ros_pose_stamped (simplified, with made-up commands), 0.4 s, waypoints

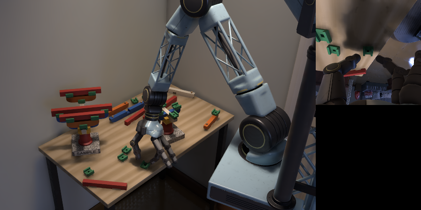R 526 11 55, -3 34 -94, -100 0 3, 43, tips 0 -35 176, 30 124 157, 0 32 178, -30 123 158. Camera -102 1186 1226, 36 -74 -56, -89 -45 1
pose: {position: {x: 0.5263, y: 0.0110, z: 0.0553}, orientation: {x: -0.696, y: 0.697, z: 0.132, w: 0.113}}
gripper: {position: 0.0431}
thumb: {thumb_x: 0.0000, thumb_y: -0.0345, thumb_z: 0.1760}
index: {index_x: 0.0303, index_y: 0.1244, index_z: 0.1569}
middle: {middle_x: 0.0000, middle_y: 0.0318, middle_z: 0.1780}
ring: {ring_x: -0.0303, ring_y: 0.1234, ring_z: 0.1582}

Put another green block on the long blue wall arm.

pose: {position: {x: 0.5269, y: 0.0101, z: 0.0241}, orientation: {x: -0.696, y: 0.697, z: 0.132, w: 0.112}}
gripper: {position: 0.0434}
thumb: {thumb_x: 0.0000, thumb_y: -0.0344, thumb_z: 0.1761}
index: {index_x: 0.0303, index_y: 0.1251, index_z: 0.1568}
middle: {middle_x: 0.0000, middle_y: 0.0322, middle_z: 0.1781}
ring: {ring_x: -0.0303, ring_y: 0.1249, ring_z: 0.1575}
